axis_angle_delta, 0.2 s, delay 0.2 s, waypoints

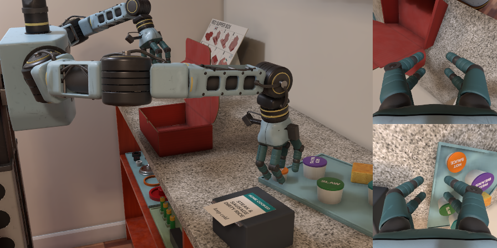R 556 -434 944, 17 5 -98, 87 47 18, 37, tips 19 -28 131, 19 25 132, -19 26 132, -19 -27 131. L 423 217 1065, 20 -43 -88, -37 80 -47, 40, tips 19 28 131, 19 -28 131, -19 -28 131, -19 28 131. Base. Camera 106 -1283 1389, 25 91 -33, 96 -27 -3

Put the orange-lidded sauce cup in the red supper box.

right position: 0.1 4.2 3.4; rotation: -0.26 -0.10 0.96 41.3; gripper: 4.7; thumb: 0.0 -0.3 0.0; index: 0.0 0.7 0.0; middle: 0.0 0.5 0.0; ring: 0.0 -0.6 0.0
left position: 0.0 0.0 0.0; gripper: 4.1; thumb: 0.0 0.1 0.0; index: 0.0 0.0 0.0; middle: 0.0 0.0 0.0; ring: 0.0 0.0 0.0
base: 0.1 0.0 0.0
